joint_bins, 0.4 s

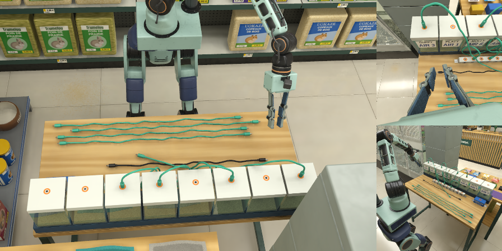R joints -68 38 -34 89 -4 35 33, 565 375 1034, 53 -1 -85, 20 -97 14, 24. Torso joints 373. Camera 1407 -89 2280, -56 10 -82, 9 99 6

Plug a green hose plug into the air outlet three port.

167 120 154 129 132 160 63 45 128
